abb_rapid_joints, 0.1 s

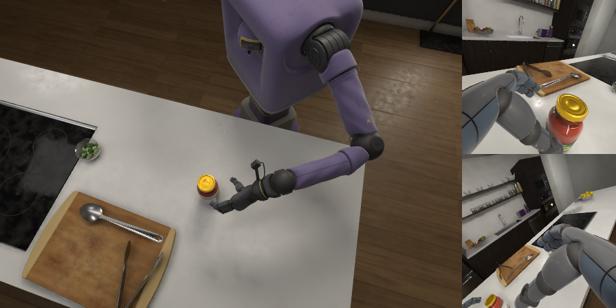R joints 99 39 -50 140 -118 90 -40, 372 -60 487, 31 84 -45, 94 -35 0, 83, tips 17 -11 104, 26 92 107, 7 92 107. L joints 1 69 1 101 79 -36 49, 509 446 170, 35 -65 -67, -89 -46 -2, 83, tips 17 11 104, 26 -92 107, 7 -92 107. Torso joints 440. Camera 581 651 982, -18 -36 -92, -88 47 -1
T_ROB_R: MoveAbsJ [99.1,38.7,-50.1,139.8,-118.3,90.3,-40.4], vmax, fine, tool0;
T_ROB_R: g_MoveTo 82.6;
T_ROB_R: Set_thumb [16.7,-10.8,104.2];
T_ROB_R: Set_index [26.3,91.7,106.6];
T_ROB_R: Set_middle [7.2,91.7,106.6];
T_ROB_L: MoveAbsJ [1.1,69.3,1.3,101.1,78.9,-35.9,49.4], vmax, fine, tool0;
T_ROB_L: g_MoveTo 82.6;
T_ROB_L: Set_thumb [17.3,11.2,103.8];
T_ROB_L: Set_index [26.3,-92.2,106.7];
T_ROB_L: Set_middle [7.2,-92.2,106.7];
Set_torso [439.7];

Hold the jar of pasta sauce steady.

T_ROB_L: MoveAbsJ [-1.9,58.7,4.8,95.2,93.6,-30.6,33.0], vmax, fine, tool0;
T_ROB_L: Set_thumb [17.2,11.3,103.7];
